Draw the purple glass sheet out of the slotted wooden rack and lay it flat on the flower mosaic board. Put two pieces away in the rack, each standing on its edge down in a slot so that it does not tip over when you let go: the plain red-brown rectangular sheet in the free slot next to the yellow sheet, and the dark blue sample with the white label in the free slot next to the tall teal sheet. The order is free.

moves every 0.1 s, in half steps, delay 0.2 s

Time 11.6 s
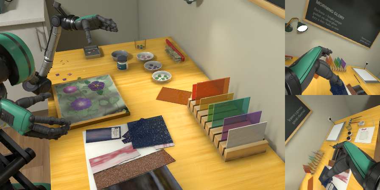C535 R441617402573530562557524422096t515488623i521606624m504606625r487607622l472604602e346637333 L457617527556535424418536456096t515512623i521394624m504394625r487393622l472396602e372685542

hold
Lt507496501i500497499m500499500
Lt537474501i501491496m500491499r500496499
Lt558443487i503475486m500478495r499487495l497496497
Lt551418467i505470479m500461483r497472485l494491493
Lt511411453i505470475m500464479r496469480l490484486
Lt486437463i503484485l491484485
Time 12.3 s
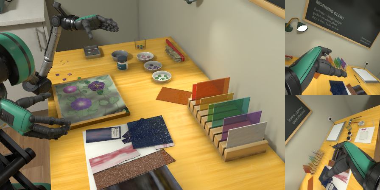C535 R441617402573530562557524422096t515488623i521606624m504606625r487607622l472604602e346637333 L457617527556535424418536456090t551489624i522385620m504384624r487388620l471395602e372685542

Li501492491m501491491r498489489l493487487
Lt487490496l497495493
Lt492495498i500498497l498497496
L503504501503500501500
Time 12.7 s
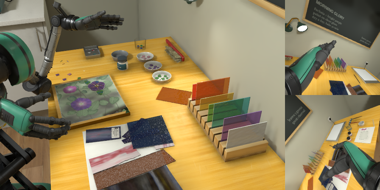C535 R441617402573530562557524422096t515488623i521606624m504606625r487607622l472604602e346637333 L457617527556535424418536456032t564401576i526359600m504348604r483358600l462380589e372685542

L507512502505502503500l500499499
L521534506513504506500t501500500
L539564510523506513500t501500500
L553586514534508518500
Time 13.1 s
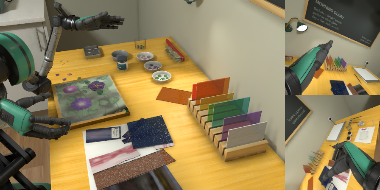C535 R441617402573530562557524422096t515488623i521606624m504606625r487607622l472604602e346637333 L458618527555537425417536457028t556396574i526360601m505347602r483356598l460377585e372685542

L561598518539508521500
L564604516540508520500t498499500
L564606516540508520500
L564606515543508522500
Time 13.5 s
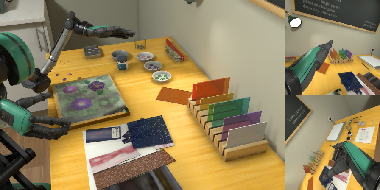C535 R441617403573530562557524422096t515488623i521606624m504606625r487607622l472604602e346637333 L468636530545559433411533470028t557397574i526360601m505347602r483356598l460377585e371682546

L564606515543508522500t501501500
L566606514540508520500
L566608514540508520500t500500501
L566608514542508520500t499500500e547452533
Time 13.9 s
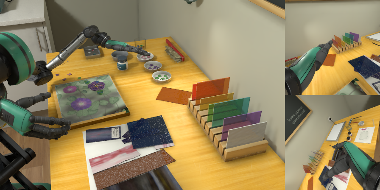C535 R441617402573530562557524422096t515488623i521606624m504606625r487607622l472604602e346637333 L482661534528583452404525486028t556396574i526360601m505347602r483356598l460377585e375675553

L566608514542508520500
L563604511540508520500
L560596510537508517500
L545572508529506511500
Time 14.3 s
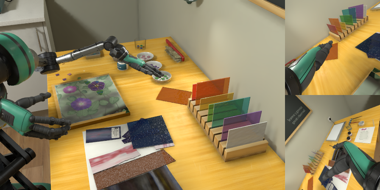C535 R441617403573530562557524422096t515488623i521606624m504606625r487607622l472604602e347638333 L497688538509598482400509500028t555396574i526360601m505347602r483356598l460377585e389663560

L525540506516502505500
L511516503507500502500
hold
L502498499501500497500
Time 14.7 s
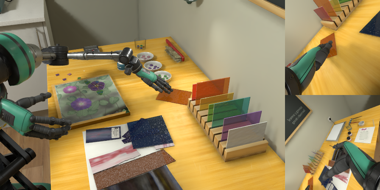C535 R441617403573530562557524422096t515488623i521606624m504606625r487607622l472604602e347638333 L504701541500600499400500505028t555396574i526360601m505347602r483356598l460377585e397658561

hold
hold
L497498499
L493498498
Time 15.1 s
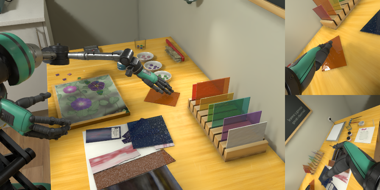C535 R441617402573530562557524422096t515488623i521606624m504606625r487607622l472604602e347638333 L505702541500600500400500505028t555396574i526360601m505347602r483356598l460377585e398657561

L480500496500498500500
L465500495
L452502495500496500500
L445502493
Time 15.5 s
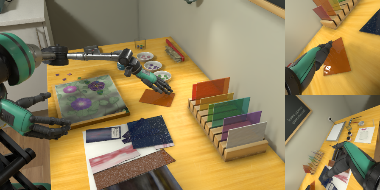C535 R441617402573530562557524422096t515488623i521606624m504606625r487607622l472604602e347638333 L502702540500600500400500504028t555396574i526360601m505347602r483356598l460377585e394660561

L445502493500496500500
L449502494
L463502496500498500500
L478500499
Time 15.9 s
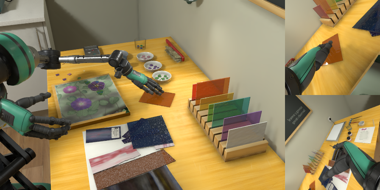C535 R441617403573530562557524422096t515488623i521606624m504606625r487607622l472604602e347638333 L492702539501600500400501502028t555396574i526360601m505347602r483356598l460377585e385664561

L491500499
L497500499499500503500
hold
L502498499500500500500
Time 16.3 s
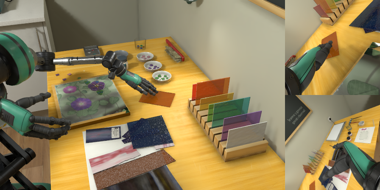C535 R441617402573530562557524422096t515488623i521606624m504606625r487607622l472604602e347638333 L486703538501600500400501501028t555396574i526359601m505347602r483356598l460377585e380666560

hold
L500500500
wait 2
L500504500
L499508498e499496503
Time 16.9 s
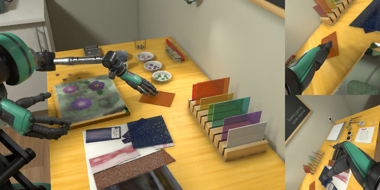C535 R441617403573530562557524422096t515488623i521606624m504606625r487607622l472604602e347638333 L486703538501600500400501501028t555396574i526359601m505347602r483356598l460377585e380665560

L499512498
L498512501
L498512501
L500510500
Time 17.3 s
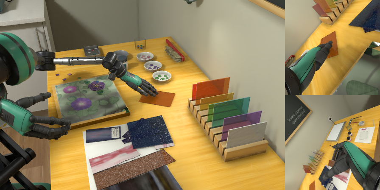C535 R441617403573530562557524422096t515488623i521606624m504606625r487607622l472604602e347638333 L486704538501600500400501501028t555396574i526359601m505347602r483356598l460377585e380665560

L500510500
L501512502
L501514502
L500500500500500500500i501497496m499501502
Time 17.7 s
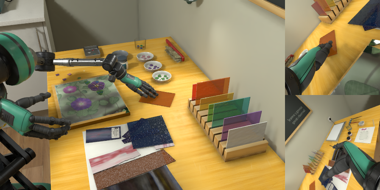C535 R441617402573530562557524422096t515488623i521606624m504606625r487607622l472604602e347638333 L486707538501600500400501501029t555396574i526359600m505346601r483356598l460377585e379666560

L500498500499500503500m499502503
L500500500499500504500
L500500500m499501501
Li500498497
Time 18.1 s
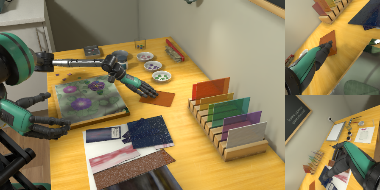C535 R441617402573530562557524422096t515488623i521606624m504606625r487607622l472604602e347638333 L486707538502600500400502501030t555396574i527358600m504345601r483356598l460377585e379666560

Lm500501500
Li500499499m500501501
L500504500i500498497m500503503
L500508500
